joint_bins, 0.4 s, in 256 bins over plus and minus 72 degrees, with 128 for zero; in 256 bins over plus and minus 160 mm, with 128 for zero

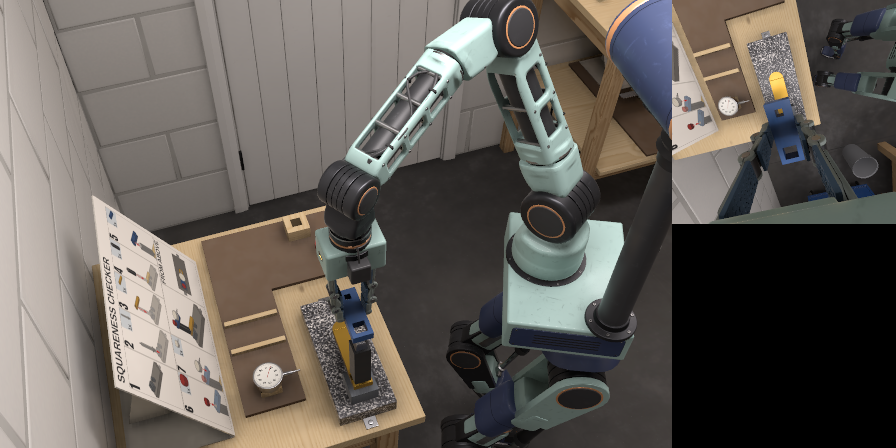R joints 29 24 80 107 -26 71 122, 366 238 243, 0 -1 -100, -89 -45 0, 35. Torso joints 370. Base. Camera 242 964 1295, 13 -64 -75, -99 -16 -3

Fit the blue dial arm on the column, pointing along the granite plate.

126 130 125 132 125 123 130 0 128 128 128 128
